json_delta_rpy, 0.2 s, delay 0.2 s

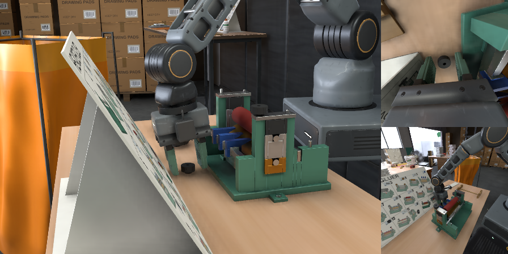R 455 268 19, -14 -2 -99, -98 -17 14, 44. Base. Camera 490 1069 297, -5 -97 -25, -100 6 -3

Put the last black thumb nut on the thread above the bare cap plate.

{"arm": {"grip": 0.15}}
